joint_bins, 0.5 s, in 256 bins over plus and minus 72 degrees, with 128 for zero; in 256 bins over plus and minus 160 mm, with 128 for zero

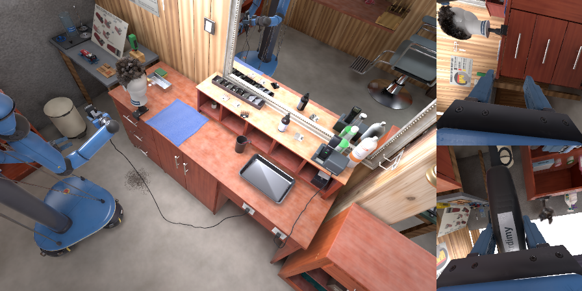R joints 19 -1 112 74 -103 -71, 447 -120 964, 20 92 -33, -98 21 0, 51. L joints 8 -22 56 140 -65 -70, 317 118 688, 89 -46 2, 2 -1 -100, 60. Torso joints 655. Base. Camera -93 -1150 2095, 52 20 -83, 45 -89 7

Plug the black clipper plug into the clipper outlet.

128 128 128 128 128 128 113 128 128 128 128 128 128 162 128 122 138 129
